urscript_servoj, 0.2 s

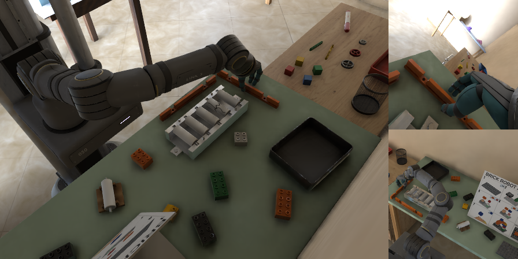R joints 4 71 81 81 -58 49 -19, 413 412 24, 0 0 -100, 2 100 0, 28, tips 12 19 105, 18 60 106, 4 60 106. Torso joints 424. Base. Camera 757 -143 658, -44 41 -80, 73 68 -5
servoj([0.0783, 1.2306, 1.4192, 1.4187, -1.0065, 0.8597, -0.3394])
rq_move(166)
set_thumb([0.012, 0.019, 0.105])
set_index([0.018, 0.060, 0.106])
set_middle([0.004, 0.060, 0.106])
set_torso([0.424])
set_base([0.000, 0.000, 0.0000])

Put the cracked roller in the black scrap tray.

servoj([0.0932, 1.1870, 1.4605, 1.4054, -0.9681, 0.9125, -0.3447])
rq_move(164)
set_thumb([0.013, 0.019, 0.105])
